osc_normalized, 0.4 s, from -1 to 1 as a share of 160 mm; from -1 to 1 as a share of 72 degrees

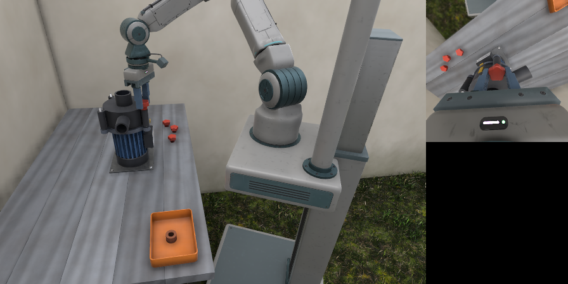R 499 59 1024, 0 1 -100, -1 100 1, 36. Base. Camera 32 814 1401, 24 -82 -52, -96 -29 2

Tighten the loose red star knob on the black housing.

[0.000, -0.003, -0.007, -0.003, 0.005, -0.716, 0.52, 0.000, 0.000, 0.000]
